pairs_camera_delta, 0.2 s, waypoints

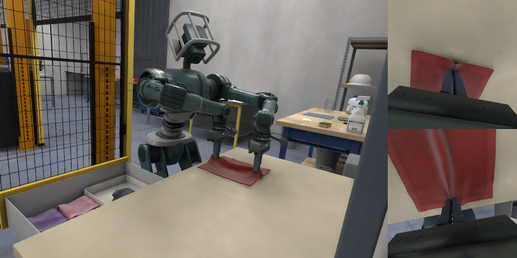R 102 120 1119, -8 97 23, -60 14 -79, 4. L 258 162 1006, -8 97 24, -60 15 -79, 5. Base. Camera 568, 8 -97 -24

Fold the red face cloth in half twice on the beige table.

R: position x=+3 y=-17 z=+0 grip=-4 | L: position x=+2 y=-18 z=+1 rotation rx=+0.1 ry=+0.0 rz=+0.0 grip=+1 | base forward=+0 left=+0 turn_left=+0.0
